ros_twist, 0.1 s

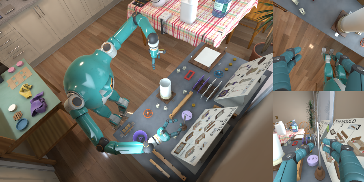R 717 -87 198, 51 86 -1, 86 -51 1, 22, tips 0 -20 146, 12 19 147, -12 19 147. L 421 315 223, 0 0 -100, 13 -99 0, 93, tips 0 56 145, 12 -54 147, -12 -55 147. Base. Camera 776 -408 1173, -35 39 -85, 90 40 -18

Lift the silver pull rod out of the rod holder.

right_twist: {linear: {x: 0.033, y: 0.080, z: 0.009}, angular: {x: 0.00, y: 0.00, z: 0.00}}
right_gripper: {position: 0.022}
right_thumb: {thumb_x: 0.000, thumb_y: 0.000, thumb_z: 0.000}
right_index: {index_x: 0.000, index_y: 0.000, index_z: 0.000}
right_middle: {middle_x: 0.000, middle_y: 0.000, middle_z: 0.000}
left_twist: {linear: {x: 0.000, y: 0.000, z: 0.000}, angular: {x: 0.00, y: 0.00, z: 0.00}}
left_gripper: {position: 0.094}
left_thumb: {thumb_x: 0.000, thumb_y: 0.000, thumb_z: 0.000}
left_index: {index_x: 0.000, index_y: 0.000, index_z: 0.000}
left_middle: {middle_x: 0.000, middle_y: 0.000, middle_z: 0.000}
cmd_vel: {linear: {x: 0.000, y: 0.000}, angular: {z: 0.00}}
